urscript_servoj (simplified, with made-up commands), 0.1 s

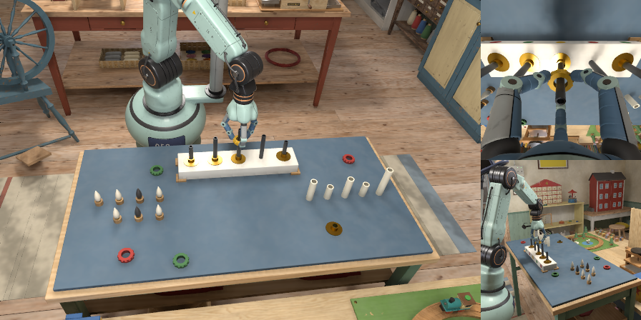R joints -40 3 115 -9 54 -16, 297 243 144, 0 0 -100, 50 86 0, 37, tips 0 -26 146, 23 13 146, -23 13 146. Torso joints 162. Base. Camera 1187 59 913, -71 15 -69, 15 99 6
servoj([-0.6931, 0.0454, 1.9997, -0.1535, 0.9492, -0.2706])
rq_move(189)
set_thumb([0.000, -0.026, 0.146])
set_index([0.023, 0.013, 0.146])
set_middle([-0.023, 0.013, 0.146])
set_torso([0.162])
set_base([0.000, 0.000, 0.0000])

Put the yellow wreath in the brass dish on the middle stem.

servoj([-0.6822, 0.0951, 2.0494, -0.1638, 0.8470, -0.2627])
rq_move(216)
set_thumb([0.000, -0.016, 0.142])
set_index([0.012, 0.005, 0.141])
set_middle([-0.012, 0.005, 0.141])
